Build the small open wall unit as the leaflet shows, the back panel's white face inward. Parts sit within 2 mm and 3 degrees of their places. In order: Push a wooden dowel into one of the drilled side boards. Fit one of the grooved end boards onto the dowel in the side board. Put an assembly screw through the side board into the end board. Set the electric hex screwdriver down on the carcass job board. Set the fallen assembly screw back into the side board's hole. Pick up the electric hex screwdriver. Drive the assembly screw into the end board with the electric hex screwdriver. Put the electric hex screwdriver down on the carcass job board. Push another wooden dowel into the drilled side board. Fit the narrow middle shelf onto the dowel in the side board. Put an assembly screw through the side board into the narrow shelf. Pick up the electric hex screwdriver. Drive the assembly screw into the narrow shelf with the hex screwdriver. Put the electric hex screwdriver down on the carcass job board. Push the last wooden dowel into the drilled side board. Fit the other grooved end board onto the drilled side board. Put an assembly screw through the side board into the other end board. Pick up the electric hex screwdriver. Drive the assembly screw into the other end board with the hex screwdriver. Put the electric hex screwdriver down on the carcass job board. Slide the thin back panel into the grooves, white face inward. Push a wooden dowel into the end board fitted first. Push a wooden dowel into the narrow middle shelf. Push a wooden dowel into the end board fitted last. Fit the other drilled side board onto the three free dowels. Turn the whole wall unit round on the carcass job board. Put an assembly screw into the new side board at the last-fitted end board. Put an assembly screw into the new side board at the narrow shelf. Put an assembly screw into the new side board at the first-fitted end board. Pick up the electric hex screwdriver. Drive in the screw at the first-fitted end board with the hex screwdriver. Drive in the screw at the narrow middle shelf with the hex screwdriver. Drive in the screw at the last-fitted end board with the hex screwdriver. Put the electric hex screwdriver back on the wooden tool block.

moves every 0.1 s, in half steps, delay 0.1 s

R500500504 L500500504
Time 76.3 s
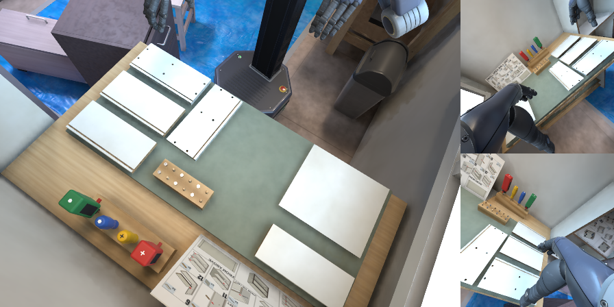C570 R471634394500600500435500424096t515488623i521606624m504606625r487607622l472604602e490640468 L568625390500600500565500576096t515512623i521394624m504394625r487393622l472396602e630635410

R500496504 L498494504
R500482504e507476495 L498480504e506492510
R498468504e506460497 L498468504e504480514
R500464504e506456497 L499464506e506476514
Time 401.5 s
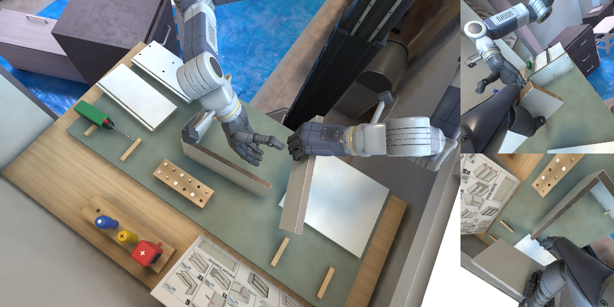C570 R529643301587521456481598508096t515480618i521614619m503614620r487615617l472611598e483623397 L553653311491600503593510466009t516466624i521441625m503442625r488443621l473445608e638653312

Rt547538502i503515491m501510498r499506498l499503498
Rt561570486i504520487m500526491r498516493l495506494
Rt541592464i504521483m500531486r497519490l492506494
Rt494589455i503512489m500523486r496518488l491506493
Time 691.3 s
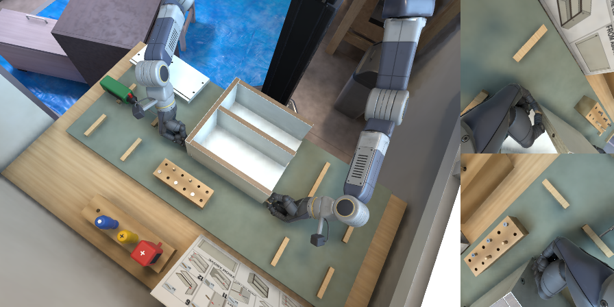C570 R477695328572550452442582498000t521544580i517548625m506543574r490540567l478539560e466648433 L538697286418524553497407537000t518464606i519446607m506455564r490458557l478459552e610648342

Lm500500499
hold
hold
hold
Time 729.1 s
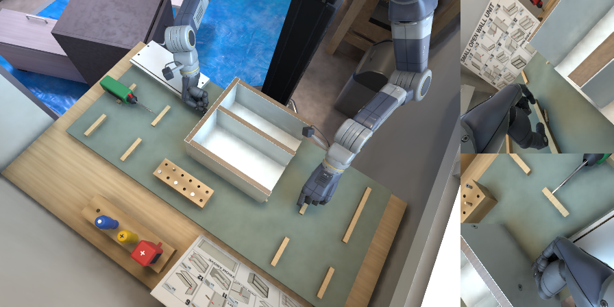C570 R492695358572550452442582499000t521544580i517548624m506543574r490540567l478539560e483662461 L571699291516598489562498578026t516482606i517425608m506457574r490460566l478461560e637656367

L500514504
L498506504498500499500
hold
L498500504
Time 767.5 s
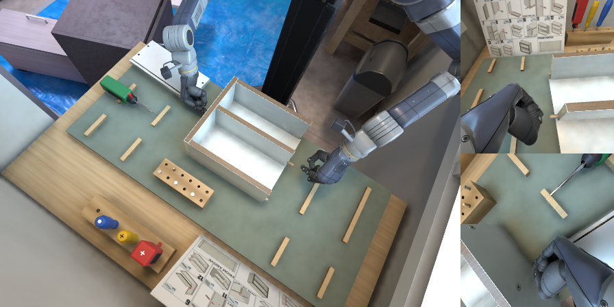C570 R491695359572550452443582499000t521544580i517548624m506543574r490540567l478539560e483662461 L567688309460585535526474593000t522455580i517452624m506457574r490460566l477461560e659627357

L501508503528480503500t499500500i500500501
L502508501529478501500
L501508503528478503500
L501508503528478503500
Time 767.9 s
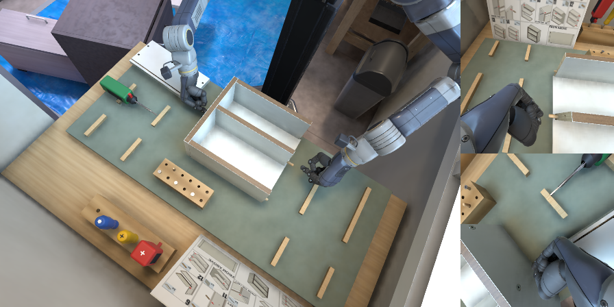C570 R491695359572550452443582499000t521544580i517548624m506543574r490540567l478539560e483662461 L567689309451575544512455589000t521456580i517453624m506457574r490460566l477461560e658627355

L504508502529478501500
L504508502529480501500
L501510503528480503500
L501510503528478503500
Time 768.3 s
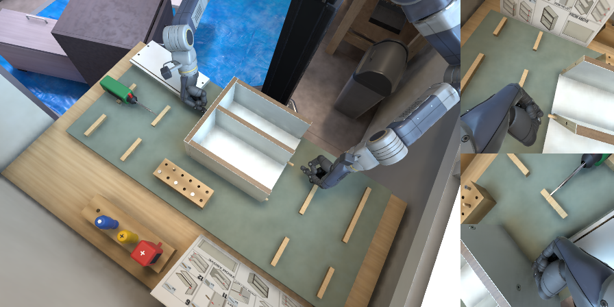C570 R491695359572550452443582499000t521544580i517548624m506543574r490540567l478539560e483662461 L567691309441563551500437578000t521456580i517453624m506457574r490460566l477461560e656629354

L503508504528478503500
L502510505528478503500e496506500
L500512504528480503500
L497516505528480503500
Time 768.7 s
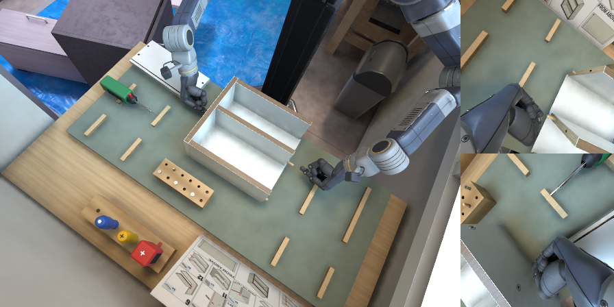C570 R491695359572550452443582499000t521544580i517548624m506543574r490540567l478539560e483662461 L567692309432551552491423563000t521456580i517453624m506457574r490460566l477461560e655630354

L495518509526480502500
L495516509520484501500
L495512506515490501500
L497506505509494500500
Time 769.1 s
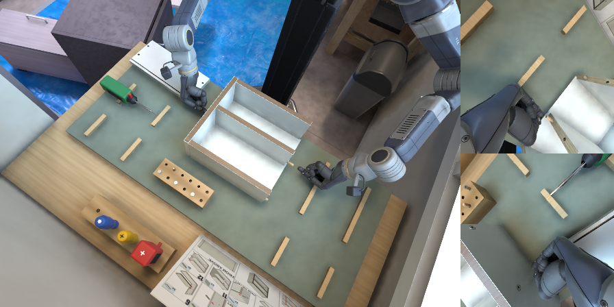C570 R491695359572550452443582499000t521544580i517548624m506543574r490540567l478539560e483662461 L566695310423539550485412544000t521456580i517453624m506457574r490460566l477461560e652633354

hold
L500502504
hold
hold
hold
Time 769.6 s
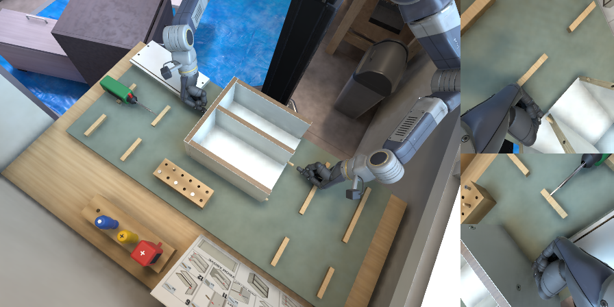C570 R491695359572550452443582499000t521544580i517548624m506543574r490540567l478539560e483662461 L566696310422537550484410542000t521456580i517453624m506457574r490460566l477461560e652634354

hold
hold
L499498502
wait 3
R502502501 L494500508
R505502498 L488498510
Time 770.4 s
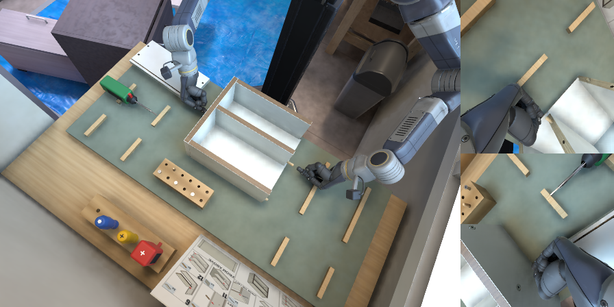C570 R491695358572550452443582499000t521544580i517548624m506543574r490540567l478539560e483662461 L566695310422537550484410542000t521456580i517453624m506457574r490460566l477461560e652634354

R509502496500498500500 L489498508
R510502494 L492500507
R510502494500498500500 L490500511
R508502497 L489500512
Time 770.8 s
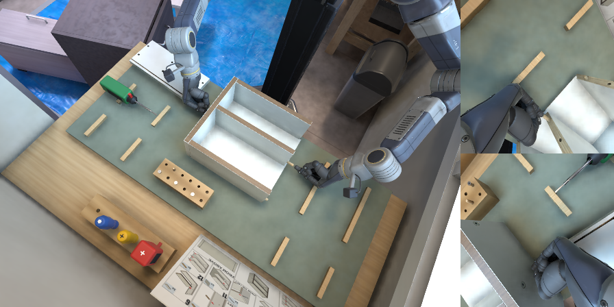C570 R494695356573550453443582498000t521544580i517548624m506543574r490540567l478539560e482662460 L564695311422537550484410542000t521456580i517453624m506457574r490460566l477461560e652634354

R507502499 L486500513
R509502500 L484500514
R512502499 L480500517
R515504497 L475500521
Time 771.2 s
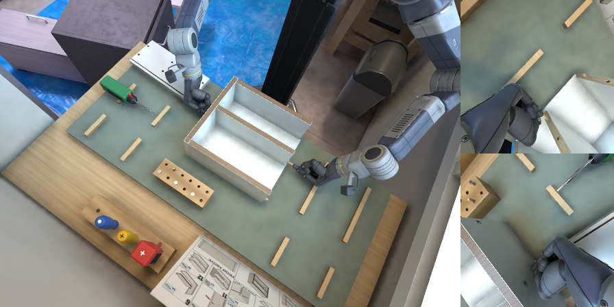C570 R494695356572551453442581499000t521544580i517549625m506543574r490540567l478539560e482662459 L563695312422538549483411542000t521456580i517453624m506457574r490460566l477461560e651634354

R518504496 L471500525e496502498
R523504494 L467500528
R526506493 L465500529i500499500
R529506493i500497499 L460500533
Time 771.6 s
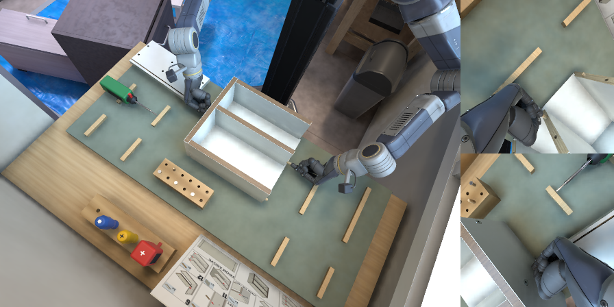C570 R494695356571551453441581499000t521544580i517550625m506543574r490540567l478539560e483662459 L561695313422539548482411542000t521456580i517452625m506457574r490460566l477461560e652634353

R532506490 L458500537i500499500
R535506489 L455502538i499497501
R538508488i501496499 L452502540
R539510487i501495498 L451502542
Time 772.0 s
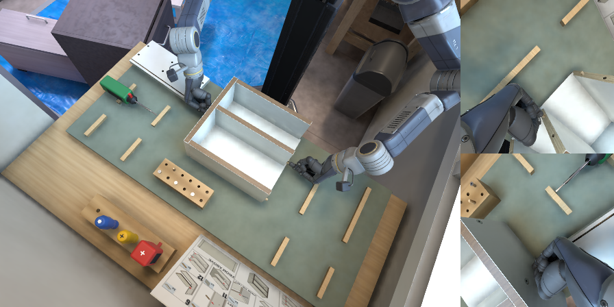C570 R495694356571552452441580500000t521544580i517551625m506543574r490540567l478539560e483662459 L560695314421540548481412543000t521456580i517452624m506457574r490460566l477461560e651634353

Ri501494498 L451502542i500499500
Ri501496499 L454502539
R530508491i501496499 L462502534
R523508494 L470502527
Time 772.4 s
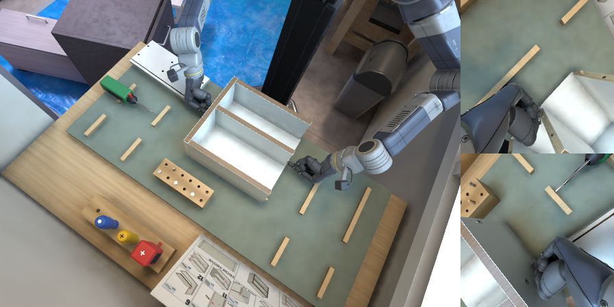C570 R495694356571552452441580500000t521544580i517550625m506543574r490540567l478539560e483662459 L560695314422540548481412543000t521456580i517452624m506457574r490460566l477461560e651634353

R513508498i501494498e492496489 L481502519
R501508503i501493498e489496492 L493502510
R491506509e493498496 L507500499i500499500
R484504514e496498498 L519500490
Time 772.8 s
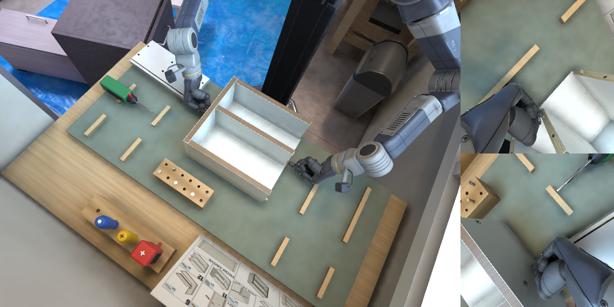C570 R494695357573550453443582498000t521544580i518545623m506543574r490540567l478539560e482662460 L560695314422537550484410542000t521456580i518454624m506457574r490460566l477461560e651635353

R483502516e496496498 L528500485
R487502511i500501500 L526500484i500499500
R492502507 L516500491
Ri500502501 Li500499500
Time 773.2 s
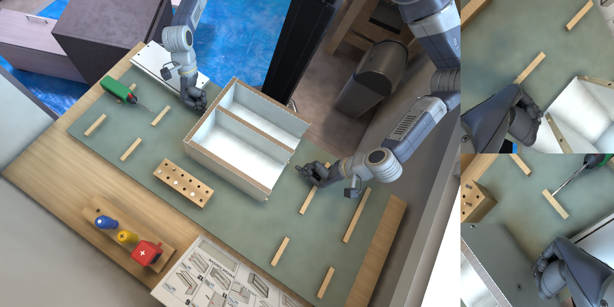C570 R491695358573550453443582498000t521544580i518544623m506543574r490540567l478539560e482661461 L566695310422537550484410542000t521456580i518455624m506457574r490460566l477461560e652634354

Li500499500
hold
Ri499502501 Li500499500
hold
R501500503
R501492503 L502492501498502499500i500499500
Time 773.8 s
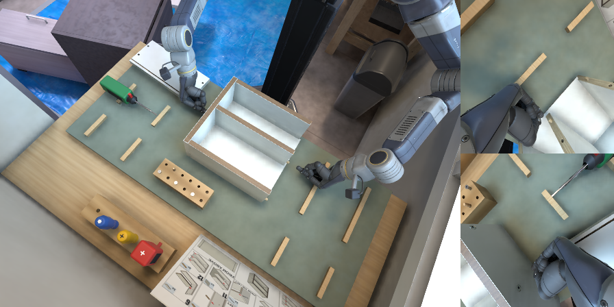C570 R491695358573550453443582498000t521544580i517546624m506543574r490540567l478539560e482661461 L566695310422537550484411542000t521456580i518455623m506457574r490460566l477461560e652634354

R502482501 L506482497496504500500
R504470500 L507468495493508501500e512480495
R507464499 L505454494488514501500
R504470500 L500446496483520498500
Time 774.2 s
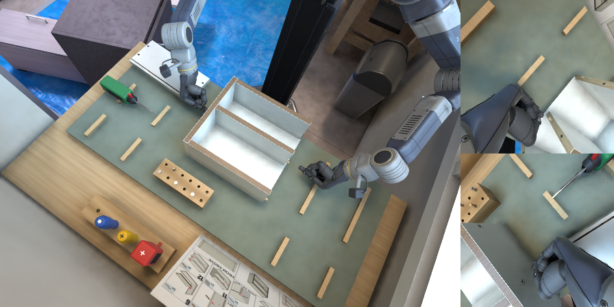C570 R492690358573550453443582498000t521544580i517546624m506543574r490540567l478539560e480660460 L567690309424539552486412546000t521456580i518455623m506457574r490460566l477461560e654629352

R502478501 L494444499480524499500
R501488503 L491442500478526500500
R501498503 L491442500479526498500
L491442500479526498500e506466485
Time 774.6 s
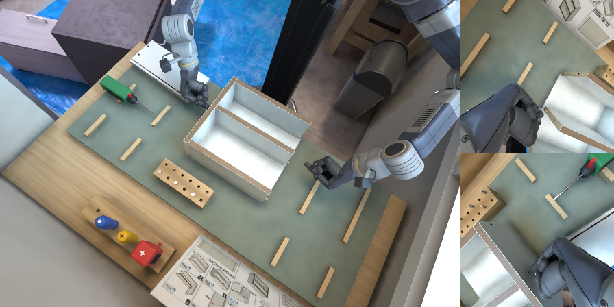C570 R493685357573550453443582498000t521544580i517546624m506543574r490540567l478539560e478660459 L567677308435549558495421561000t521456580i518455623m506457574r490460566l477461560e655623349

R498502504 L491444500479524500500e507466488
L490448502481524501500
L492454503482522500500
L495464502487514500500
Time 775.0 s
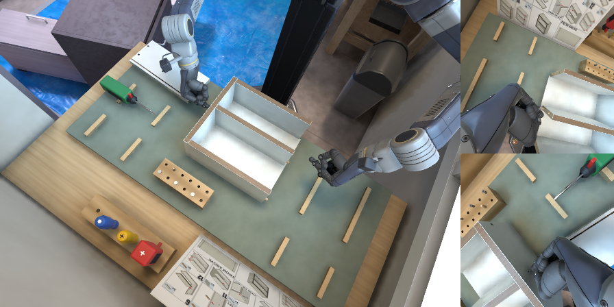C570 R493685357573550453443582498000t521544580i517546624m506543574r490540567l478539560e478660459 L566667308446558561506430571000t521456580i518455623m506457574r490460566l477461560e655617346

L496478503494508499500
L496490503498506499500
L498498504498502499500
L498500504
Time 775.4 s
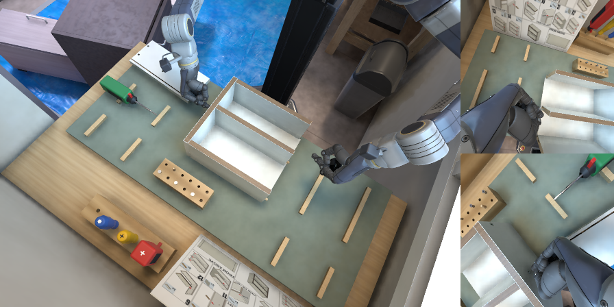C570 R492685357573550453443582498000t521544580i517546624m506543574r490540567l478539560e478660459 L565661307452562561512435575000t521456580i518455623m506457574r490460566l477461560e655614344

hold
B500499501
B497491506
B492479514
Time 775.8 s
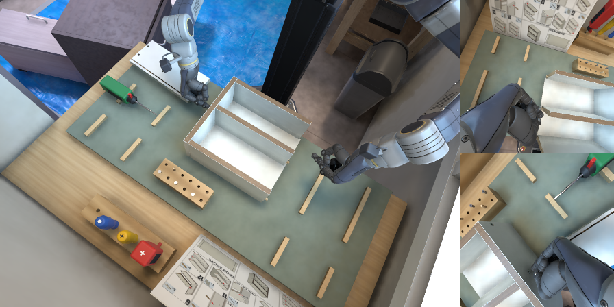C570 R493685357573550454443582498000t521544580i517546624m506543574r490540567l478539560e477660459 L565661307451562561511435575000t521456580i518455623m506457574r490460566l477461560e655614346

B488470519
B489472518
B493483511
hold
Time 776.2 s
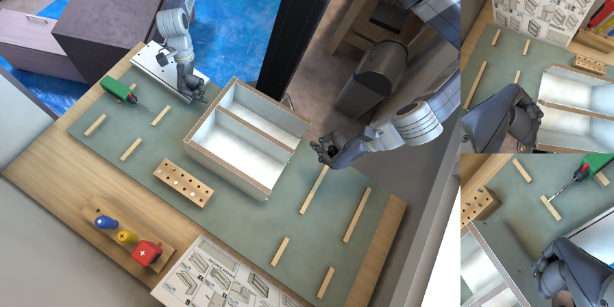C570 R489685364575550457443582495000t521544580i517546624m506543574r490540567l478539560e471660464 L564661318448563558507436576000t521456580i518455623m506457574r490460566l477461560e653614358

hold
hold
hold
hold
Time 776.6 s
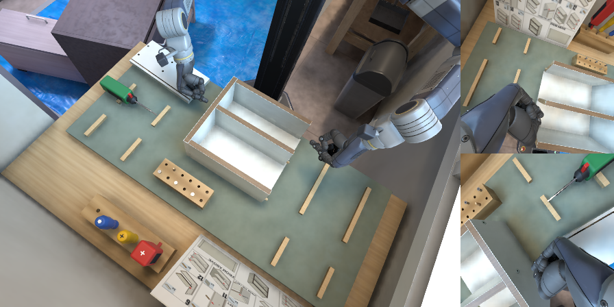C570 R491685362575550458443582495000t521544580i517546624m506543574r490540567l478539560e469660464 L566662316448562558507435575000t521456580i518455623m506457574r490460566l477461560e653614360

hold
hold
hold
hold
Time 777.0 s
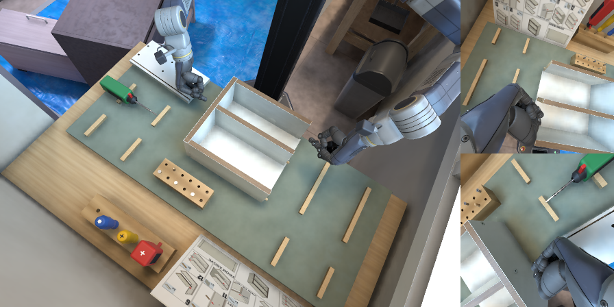C570 R489685364576550457443582495000t521544580i517546624m506543574r490540567l478539560e470660464 L564661319448563558507435576000t521456580i518455623m506457574r490460566l477461560e652614360

Li499496502
Lt500499503i498492503
Lt499502518i497478505
Lt497520538i497461503l501500500
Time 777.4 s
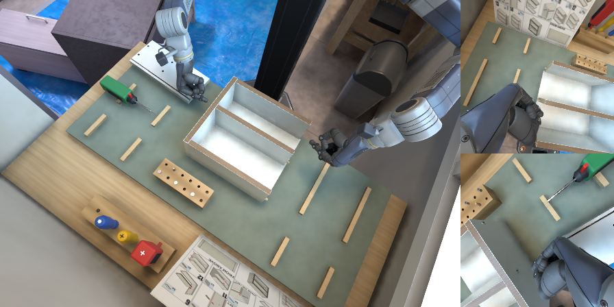C570 R490685364575550458443582495000t521544580i517546624m506543574r490540567l478539560e469660464 L565661318448562558507435576000t521456583i517449626m506457574r490460566l477461560e652614360

Lt495548538i499452498
Lt496551522i500462495l501500500
Lt498534505
Lt499515498
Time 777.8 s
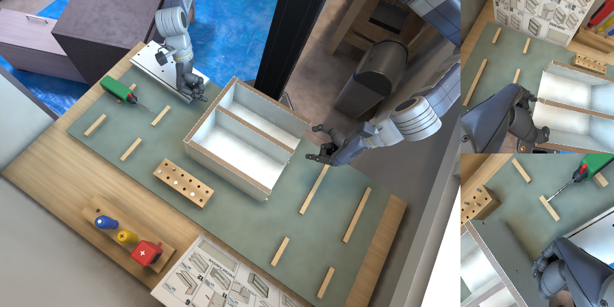C570 R490685364575550458443582495000t521544580i517546624m506543574r490540567l478539560e470660464 L565661318448563558507435576060t516503625i515400626m506457574r490460566l478461560e652614360

hold
hold
hold
R509504516503504499500 L486500501496504500500t500489501i500506501
